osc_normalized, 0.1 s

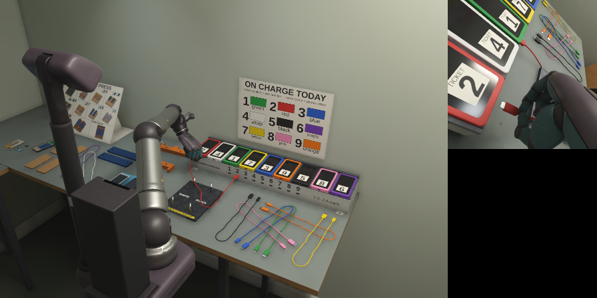R 615 216 891, -8 5 -100, -10 -99 -4, 0, tips 16 39 107, 19 51 108, 7 45 64, -10 43 57, -22 41 52. Base. Camera -628 -623 1802, 76 42 -49, 48 -88 0

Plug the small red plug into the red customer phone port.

[0.001, -0.003, 0.001, 0.001, 0.005, -0.006, 1.00, 0.000, 0.000, 0.000, 0.000, 0.000, 0.000, 0.000, 0.000, 0.000, 0.000, 0.000, 0.000, 0.000, 0.000, 0.000, 0.000, 0.000, 0.000]
